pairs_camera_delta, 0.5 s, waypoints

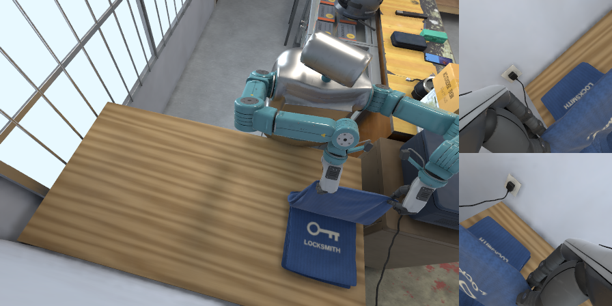R 309 108 797, 5 31 95, -24 93 -29, 2, tips 20 31 125, 22 50 125, 5 46 125. L 531 159 779, -2 28 96, 24 -93 28, 1, tips 14 -33 124, 21 -48 125, 4 -50 126. Base. Camera 1045, 4 -49 -87

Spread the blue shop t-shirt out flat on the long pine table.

R: position x=+3 y=-14 z=-4 rotation rx=+1.7 ry=+0.4 rz=-0.1 grip=-2 thumb thumb_x=+0 thumb_y=+42 thumb_z=-20 index index_x=-5 index_y=-28 index_z=-16 middle middle_x=+1 middle_y=-13 middle_z=-8 | L: position x=+2 y=-14 z=-4 rotation rx=+1.3 ry=+0.5 rz=-0.2 grip=-1 thumb thumb_x=+7 thumb_y=-42 thumb_z=-21 index index_x=-4 index_y=+26 index_z=-15 middle middle_x=+2 middle_y=+14 middle_z=-8
